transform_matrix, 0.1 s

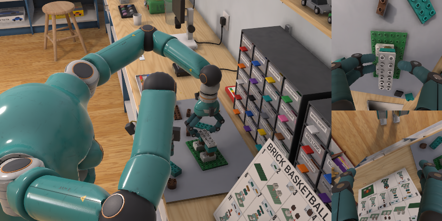R 366 -102 277, 0 1 -100, 9 100 1, 126, tips 0 -75 146, 12 74 147, -12 74 147. L 476 308 78, -5 -2 -100, 91 41 -5, 40, tips 0 29 129, 12 -28 131, -12 -28 131. Base. Camera 446 -827 955, -8 82 -57, 100 9 -1
right matrix: -0.996 0.092 0.001 0.366 0.092 0.996 0.008 -0.102 0.000 0.008 -1.000 0.277; gripper: 0.126; thumb: 0.000 -0.075 0.146; index: 0.012 0.074 0.147; middle: -0.012 0.074 0.147
left matrix: -0.408 0.912 -0.045 0.476 0.913 0.408 -0.022 0.308 -0.002 -0.050 -0.999 0.078; gripper: 0.040; thumb: 0.000 0.029 0.129; index: 0.012 -0.028 0.131; middle: -0.012 -0.028 0.131
base: 0.000 0.000 0.000

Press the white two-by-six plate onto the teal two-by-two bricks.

left matrix: -0.408 0.912 -0.045 0.476 0.913 0.408 -0.022 0.308 -0.002 -0.050 -0.999 0.081
